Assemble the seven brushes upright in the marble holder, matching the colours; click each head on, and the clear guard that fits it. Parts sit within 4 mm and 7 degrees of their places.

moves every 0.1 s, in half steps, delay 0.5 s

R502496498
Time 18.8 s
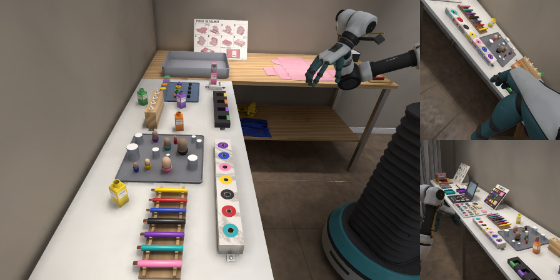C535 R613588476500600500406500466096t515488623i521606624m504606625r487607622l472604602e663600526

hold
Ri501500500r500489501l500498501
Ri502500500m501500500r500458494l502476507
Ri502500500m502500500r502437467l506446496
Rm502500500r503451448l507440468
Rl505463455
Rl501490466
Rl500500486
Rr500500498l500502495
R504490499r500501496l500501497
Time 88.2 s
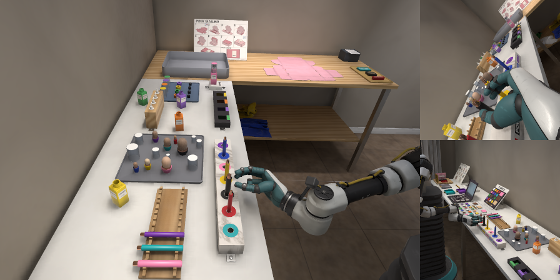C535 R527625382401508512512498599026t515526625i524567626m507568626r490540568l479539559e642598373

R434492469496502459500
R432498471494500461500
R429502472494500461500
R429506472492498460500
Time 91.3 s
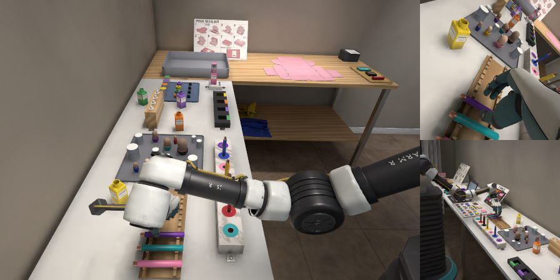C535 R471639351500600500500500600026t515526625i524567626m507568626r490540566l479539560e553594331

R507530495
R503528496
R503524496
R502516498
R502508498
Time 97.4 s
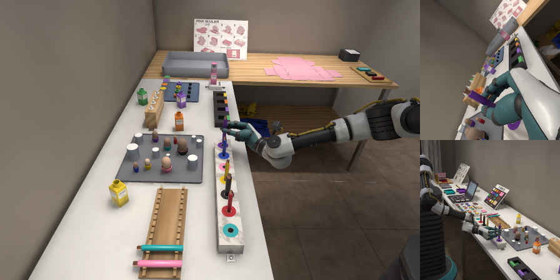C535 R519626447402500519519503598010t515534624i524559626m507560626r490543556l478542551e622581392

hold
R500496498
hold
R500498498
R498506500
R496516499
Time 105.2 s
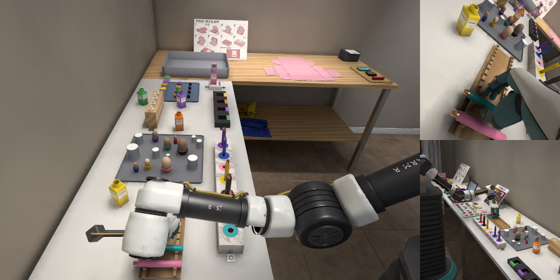C535 R472647341500600500500500600024t515527624i524566626m507567625r490540566l479539559e554595325

hold
hold
R504496499
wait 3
Rt500505500i500493500m500495500
hold
Rt500505500i500493499m500495500
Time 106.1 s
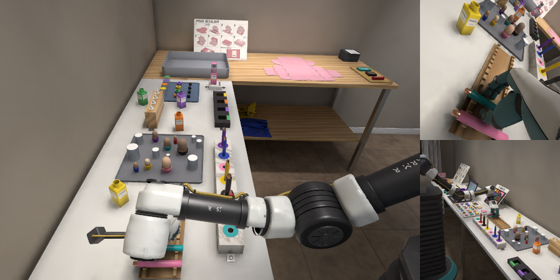C535 R472648341500600500500500600024t515527624i524566626m507567625r490540566l479539559e554595325

Rt500504500i500493499m500495500
Rt500499500i500498500m500495500
Rm500494500
Rt500505499i499497499m499499499
Rt500511497i499495498m499498498r500501498l500501499
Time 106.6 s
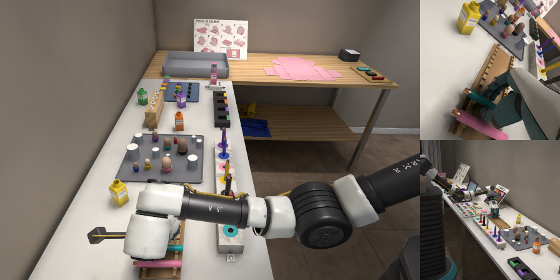C535 R472648341500600500500500600016t515531624i524561626m507563625r490540566l479539559e554595325

Rt501513497i499494498m499497498r500500497l501500497
R502488498t501511497m500496498r500500497l501500497
R502478498r500500497l501500497
R502468498r500500497
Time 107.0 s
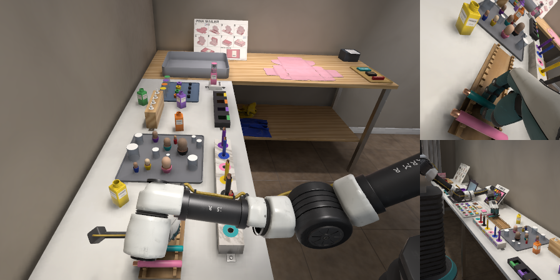C535 R472648341500600500500500600013t515530625i524558626m507558626r490540566l479539559e554595325

R502464498r500500497l500500498
R506454501501500508500
R512448502499500516500r500501497l500501498
R524454504500502526500
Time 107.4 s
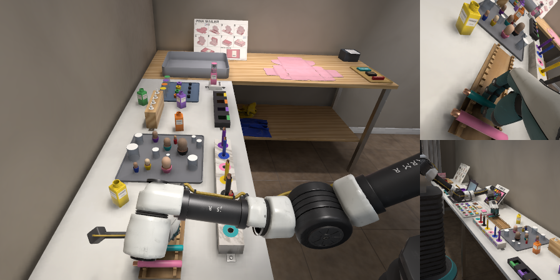C535 R472647341500600500500500600011t515533624i524558626m506559625r490540562l479539556e554595325

R532464505501502533500
R536474506502502539500r499501499l500501498
R538480504502502541500
R540484504502502539500
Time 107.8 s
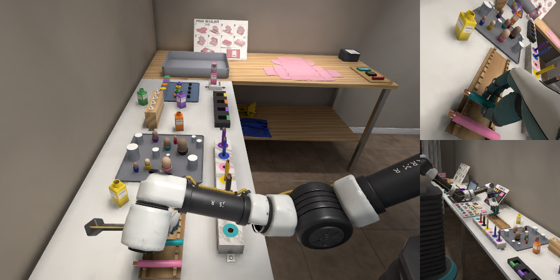C535 R472639341496600500500500600011t515533624i524558626m507559625r491540559l479539554e557598326

R540484504502502539500r500501499l500501499
R542486505502502539500
R546488505502500541500
R548488506502500541500
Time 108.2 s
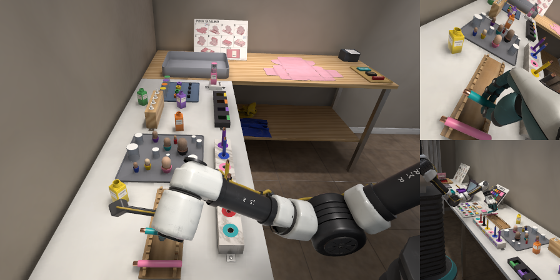C535 R478632342473596500501500600011t515533624i524558626m507559625r490541557l479541552e571609328

R548486504502500539500
R548486504502500539500
R548486506502500541500
R549486508500500540500
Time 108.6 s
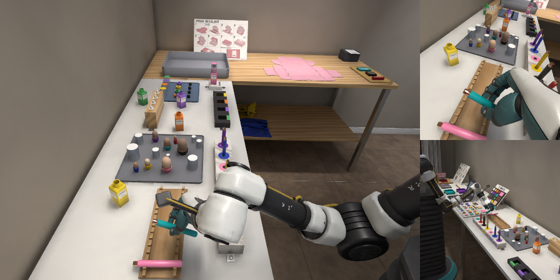C535 R484630344450587501502499600011t515533624i524558626m507559625r490542556l478542551e584615330

R549486508500498538500
R549488508500498538500
R551488508500498540500
R551488508498496540500
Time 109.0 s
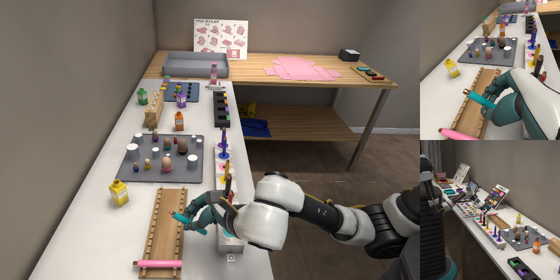C535 R494627345426567502502499600011t515533624i524558626m507559625r490542556l478542551e607620336

R551488510498494540500
R551492512498494538500
R549496512498494536500
R543506511497494534500
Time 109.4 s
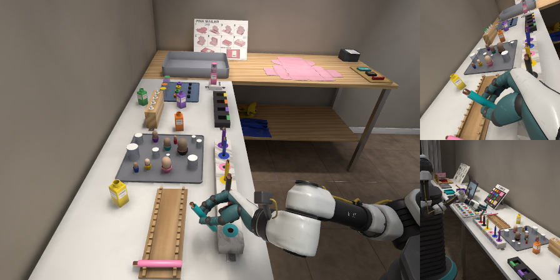C535 R503623347410544501501500600011t515533624i524558626m507559625r490542556l478542551e625619341

R535516510498494528500
R521526505497496518500
R510528502
R502518500
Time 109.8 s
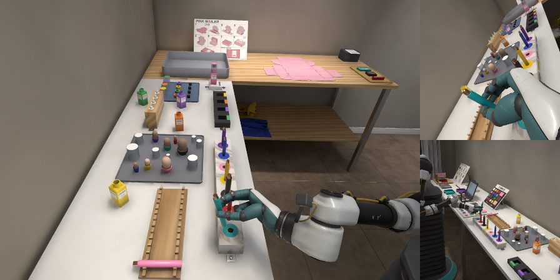C535 R514621350402518496496502600011t515533624i524558626m507559625r490542556l478542551e641614345

R500506498
R498500498
hold
hold
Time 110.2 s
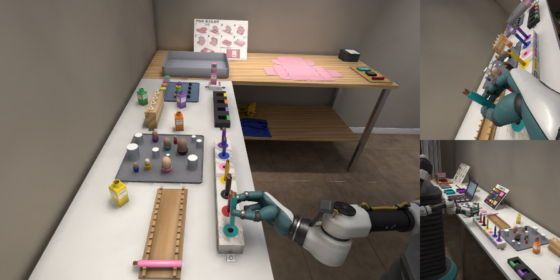C535 R520623352400501492492503600011t515533624i524558626m507559625r490542556l478542551e647612342

hold
hold
R496500499
R494500499
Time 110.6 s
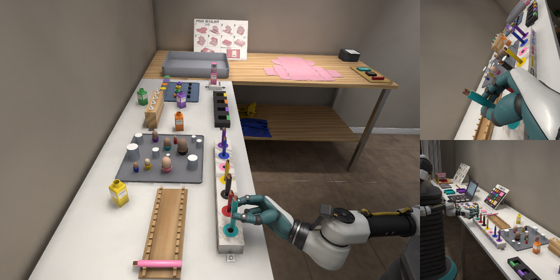C535 R520626352400501492492503600011t515533624i524558626m507559625r490542556l478542551e647613340

hold
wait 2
R498508500500500502500
R498518500499500504500
R498522498
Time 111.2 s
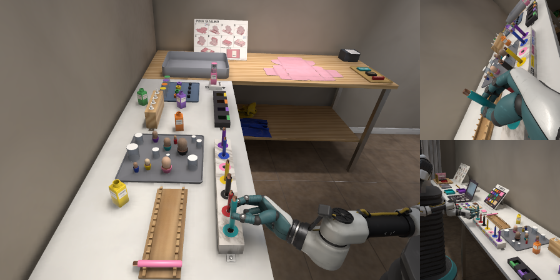C535 R520626352400501492492503600011t515533624i524558626m507559625r490542556l478542551e647613340

R499520496
hold
R498502498
hold
hold
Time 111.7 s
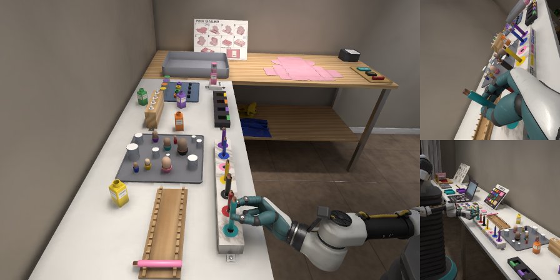C535 R520629352400499492492503600011t515533624i524558626m507559625r490542556l478542551e646614338

R498506498
R498516498
R498524498
R498524498
R498522498
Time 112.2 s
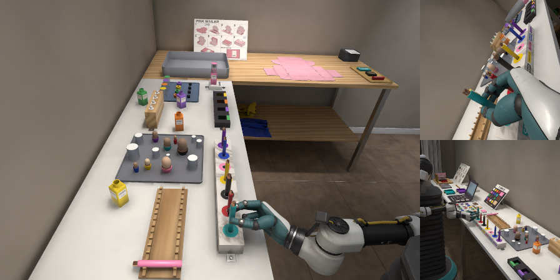C535 R519631352400499492492503600011t515533624i524558626m507559625r490542556l478542551e646614336

R498518498
hold
R498510498
R494504499
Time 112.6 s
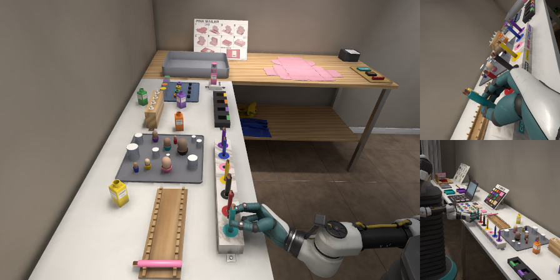C535 R519635352400499492492503600011t515533624i524558626m507559625r490542556l478542551e645615334

Rt502509498i498494498r500501500
hold
Rt501505499i499497499m500498499
Rt499500500i501500500m500499500r500499500
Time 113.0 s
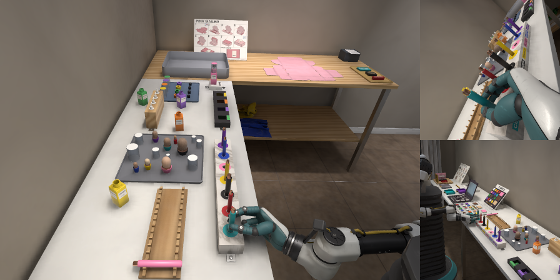C535 R520638352400499493493503600011t515533624i524558626m507559625r490542556l478542550e645615332

Rt500498500i501502500m500502500
Rt500496500i500504500m500504500
Rt500494500i500509500m500508500r500499502l500499501
Rt500496500i499507500m500506500r500499507l500499503
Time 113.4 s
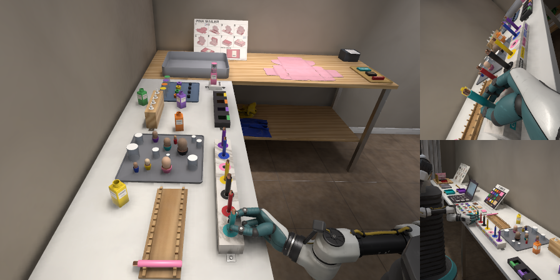C535 R520638352400499493493503600011t515533625i524558626m507559625r490542555l478542550e645615332

Rt500499500r500499507l501498506
Rr500500507
R500490500r500502509
R512478502r500502509l500500502
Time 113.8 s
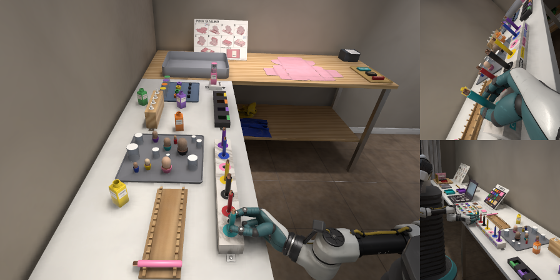C535 R520638352400499493493503600018t515529625i524561626m507562625r490541555l478542550e645615332

R526458502502500500500r499502507l500500502
R536438502505502495500r500500501
R526426500506504489500l500500502
R504422499505508483500r500500498
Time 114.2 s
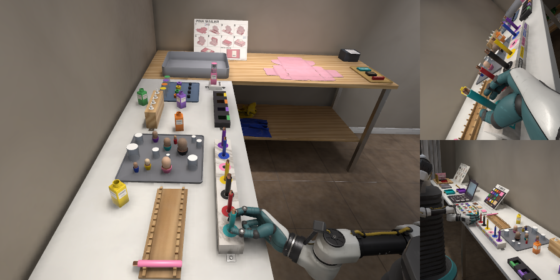C535 R520638352400500493493504600025t515527625i524567626m507567625r490539562l479539556e645615332

R481428495503510478500r500500498
R463442488504510472500r500500498
R450458484503510468500
R444470483503510466500r500499499
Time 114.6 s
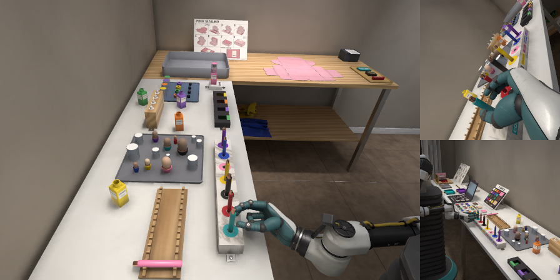C535 R526629353400502494494502600025t515527625i524567626m507567625r490541570l479539558e652610340

R440478482502510464500
R436484484500508462500
R434490483498506459500
R433494485498506459500
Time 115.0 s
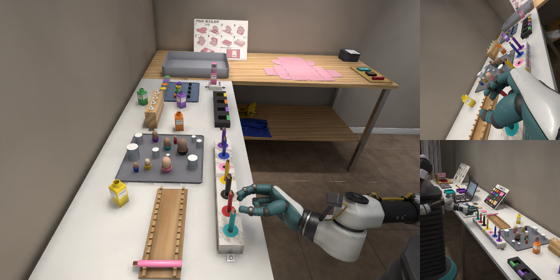C535 R522617352402519501501499600025t515527625i524567626m507567625r490541567l478539559e643613347

R435498486498504459500
R436500484498502461500
R436502484496500461500
R438506484496500461500
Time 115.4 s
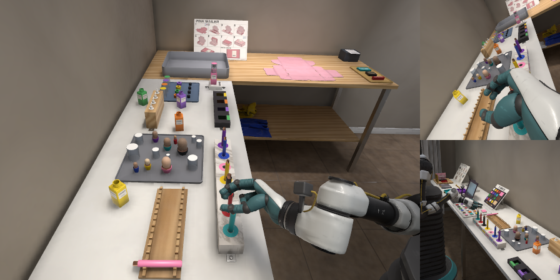C535 R510614349410543508507498600025t515527625i524567626m507567625r490540566l478539559e622619340

R442508485496500461500
R444510483496500461500
R447512479496498461500
R451514476496496461500
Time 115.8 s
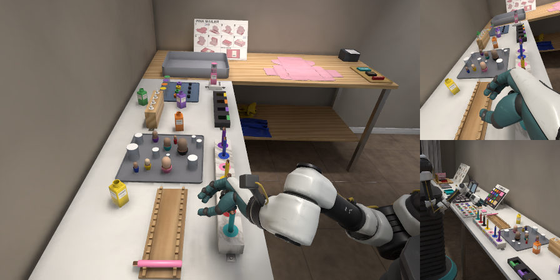C535 R497615346426567509509497600025t515527625i524567626m507567625r490540566l478539559e599620331

R456516473496496461500
R458520469496496461500
R461526465496494463500
R463532466496494463500
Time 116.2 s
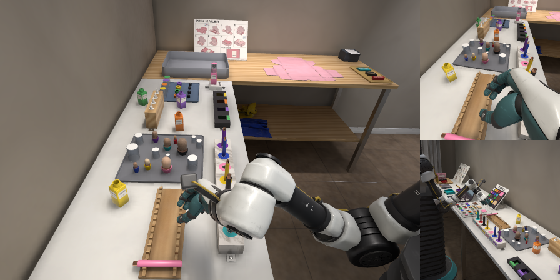C535 R487618344445583507509497600025t515527625i524567626m507567625r490540566l478539559e584615327

R471540469497494465500
R478548472499494471500
R487552480497496479500
R496544487498498489500
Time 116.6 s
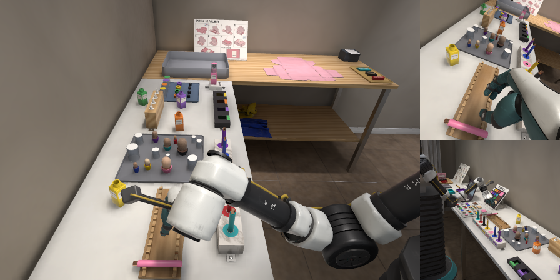C535 R478623338470595504505498600025t515527625i524567626m507567625r490540566l478539559e567607322

R501528494
R503512496
hold
hold
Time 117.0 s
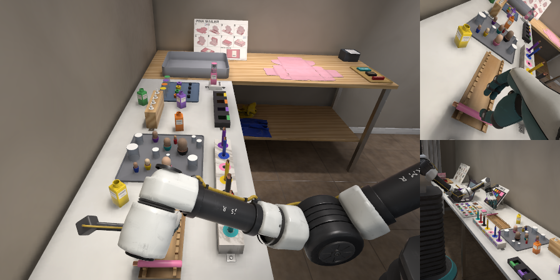C535 R472632332495600501501499600025t515527625i524567626m507567625r490540566l478539559e555596318

hold
hold
hold
R504494499
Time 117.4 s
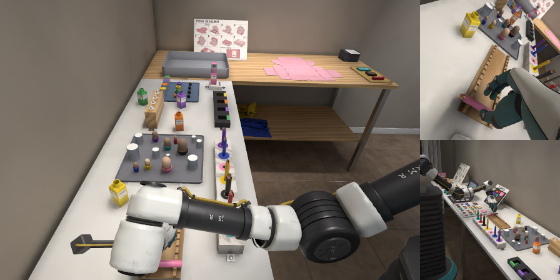C535 R471639330499600500500500600025t515527625i524567626m507567625r490540566l478539559e553594318

hold
R504496499
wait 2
R502510498500500498500
R502524498
R502532498
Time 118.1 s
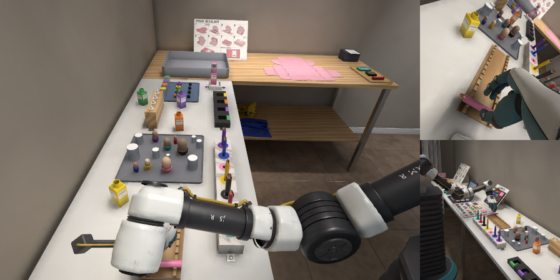C535 R472639330499600500500500600025t515527625i524567626m507567625r490540566l478539559e554595318

R502530498500498500500
R504524499
R504516499500500500500
R502508498
hold
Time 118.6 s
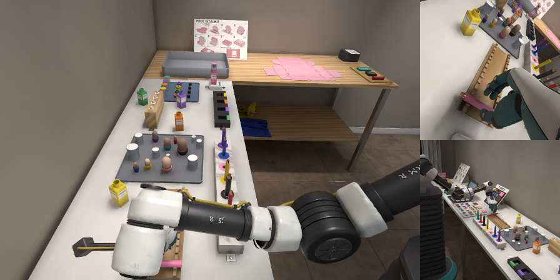C535 R472642330500600500500500600025t515527625i524567626m507567625r490540566l478539559e553594318

hold
hold
Rt500506500i500494500m500495500
hold
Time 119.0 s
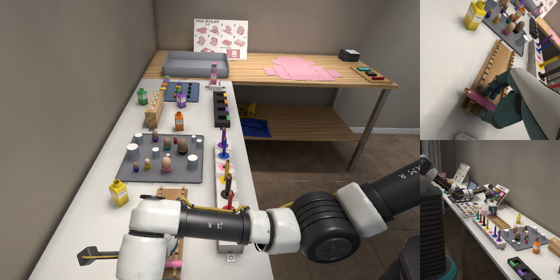C535 R472647330500600500499500600025t515527625i524567626m507567625r490540566l478539559e553595318

Rt500506500i500493500m500494500
Rt500506500i500493500m500494500
Rt500504500i500498500m500494500
Rt500505498i499497498m499498498r500500499
Rt501510496i499495497m499497497r500500497l501500498
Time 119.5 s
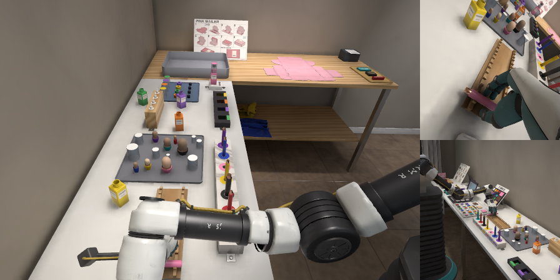C535 R472648330500600500499500600019t515530625i524564626m507564626r490540566l478539559e553594318

Rt501511496i499494498m499496497
R502494498r500500497l501500497
R502486498r500500497
R502478498r500500497l500500498
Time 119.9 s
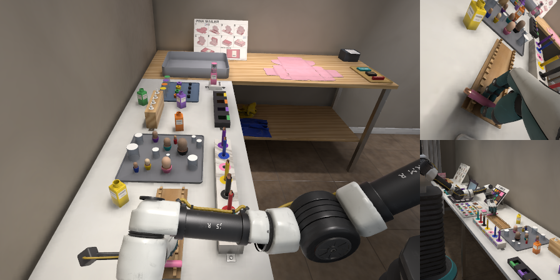C535 R472648331500600500499500600013t515533626i524560626m507560627r490540566l478539559e553594318

R502470498r500500497l500500498
R502464500
R504452511501502506500r500501497l500501498
R508442526504504513500
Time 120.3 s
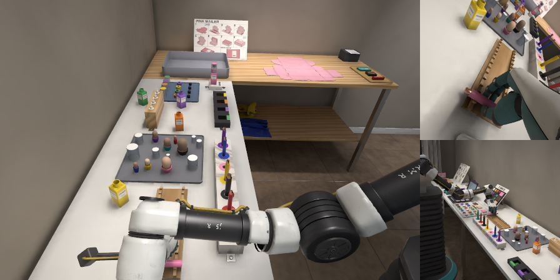C535 R472647330500600500499500600011t515534624i524560626m506561625r490540563l479540557e553595318

R515440545506508523500r500501498l500501498
R520446562509508532500
R525456571510510536500r500501498l500501498
R525464571510508536500
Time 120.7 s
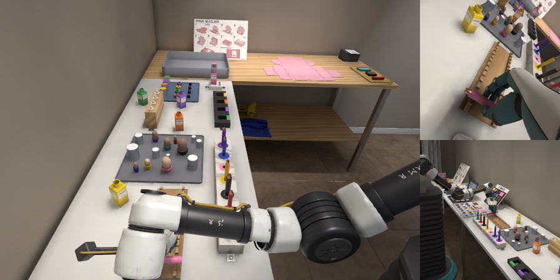C535 R472642331500600500499500600011t515534624i524560626m506561625r490540560l479540554e554595318

R525468569508508536500
R529472570508508538500r499502499
R531474570510508538500
R533474570510506536500
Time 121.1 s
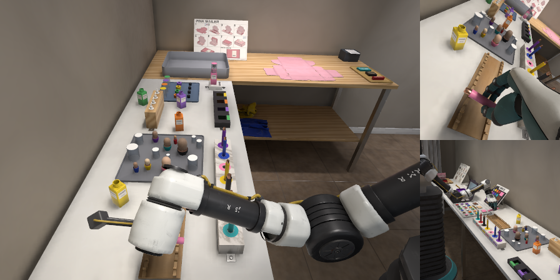C535 R474631341482598505505496600011t515534624i524560626m506561625r490541557l478541552e563603325

R536474569510504536500
R538476569510504538500
R542476569510504538500
R542474569510504536500
